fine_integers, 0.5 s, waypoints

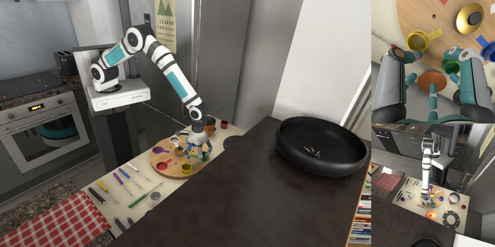R 576 296 111, 0 0 -100, -1 100 0, 80, tips 0 -48 147, 46 -15 146, 28 39 146, -28 39 146, -46 -15 146. Base. Camera 1231 -127 809, -73 40 -55, 48 88 0
57550,29636,11097,-231,31406,-29,8034,0,-4844,14676,4625,-1469,14649,2842,3879,14646,-2816,3886,14620,-4616,-1477,14633,0,0,0

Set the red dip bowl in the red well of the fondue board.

51341,48199,13641,-4957,31008,32,8096,0,-4838,14667,4666,-1470,14655,2867,3907,14634,-2838,3893,14607,-4591,-1449,14640,0,2,-1
